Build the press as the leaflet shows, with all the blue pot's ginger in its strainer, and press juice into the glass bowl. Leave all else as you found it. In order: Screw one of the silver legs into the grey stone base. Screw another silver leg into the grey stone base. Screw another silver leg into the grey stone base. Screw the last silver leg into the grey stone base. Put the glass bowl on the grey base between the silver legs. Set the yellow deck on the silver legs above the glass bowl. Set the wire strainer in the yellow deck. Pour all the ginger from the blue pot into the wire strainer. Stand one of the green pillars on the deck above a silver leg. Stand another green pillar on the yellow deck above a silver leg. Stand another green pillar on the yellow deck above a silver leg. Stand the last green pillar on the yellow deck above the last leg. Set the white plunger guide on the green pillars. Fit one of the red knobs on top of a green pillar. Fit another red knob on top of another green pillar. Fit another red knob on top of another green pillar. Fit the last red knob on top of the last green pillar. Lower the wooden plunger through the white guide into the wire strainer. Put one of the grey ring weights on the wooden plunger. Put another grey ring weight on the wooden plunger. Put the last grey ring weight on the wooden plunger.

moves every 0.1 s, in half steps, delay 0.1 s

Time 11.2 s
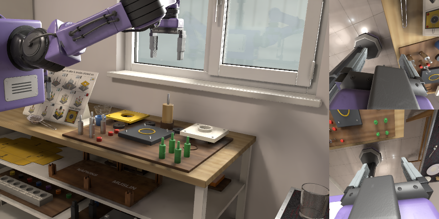C514 R507528532500600500585500448094e488490452 L368585611500600500589500546094e303480594

R500500497 L501500498 B488501446
B487501439
B485501434
L501498498 B484501429
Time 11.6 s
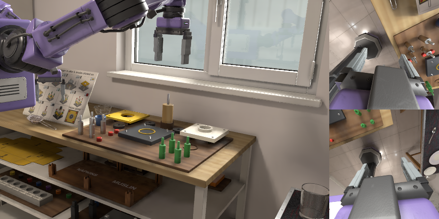C514 R510528501500600500575500433094e476490425 L387585604500600500596500529094e320480599

B483501425
B483501421
R498498499 B483501419
B482501418
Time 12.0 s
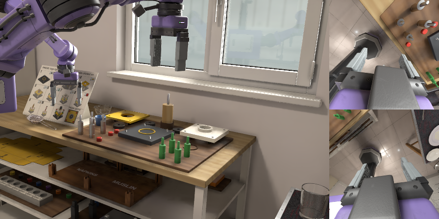C514 R504528460500600500557500418094e454490395 L409585589500600500600500506094e342480600

L500500500 B482502418
B482502418
B482502420
B483501423
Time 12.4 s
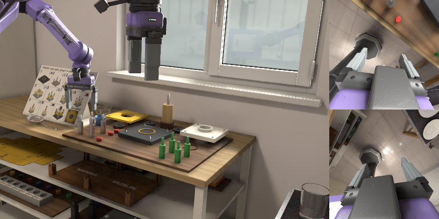C514 R488528420500600500535500406094e423490369 L428585568500600500598500481094e366480595

B484501426
B485501430
R500500502 B485501435
B487501441
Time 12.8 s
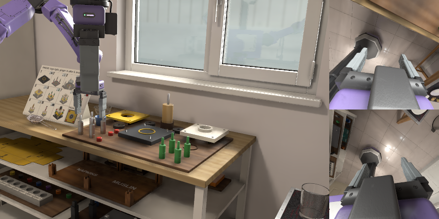C514 R466527390500600500514500401094e392490354 L439585547500600500592500461094e384480587

L498500502 B488501447
R500500502 B490501454
B492501462
R503500503 B494501470
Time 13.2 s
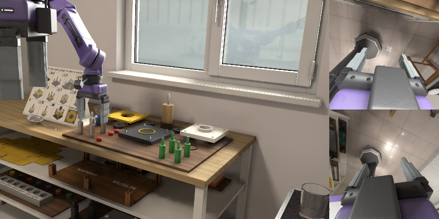C514 R448527372500600500500500400094e370490347 L444585532500600500586500448094e395480579

R503500503 B495501478
L499500503 B497501487
R501500504
B504501505
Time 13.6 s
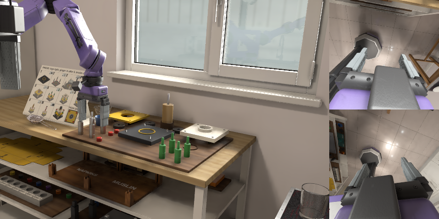C514 R442528368500600500495500400094e363490346 L445585528500600500583500444094e398480577

R503500503 B511501516
B518501526
R510502503 L506504504 B525501534
B532502542
